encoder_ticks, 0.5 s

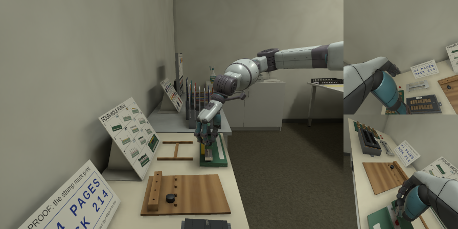R joints 109 75 -96 118 70 -44 21, 652 -319 121, 0 0 -100, 87 48 0, 21, tips 22 37 153, 33 79 154, 9 79 154. L joints 136 41 -71 99 76 -103 61, 724 149 590, 0 0 -100, -99 -12 0, 119, tips 22 14 152, 30 -130 154, 6 -130 154. Torso joints 450. Camera 868 541 479, -7 -96 -26, -100 8 -4
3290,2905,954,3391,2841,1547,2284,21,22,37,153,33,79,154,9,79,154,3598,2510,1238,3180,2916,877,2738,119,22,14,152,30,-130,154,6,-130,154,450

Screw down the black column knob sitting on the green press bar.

3182,2846,1076,3473,2529,1206,2943,6,21,46,151,34,77,154,9,75,153,3601,2509,1239,3178,2916,875,2737,119,22,14,152,30,-130,154,6,-130,154,447
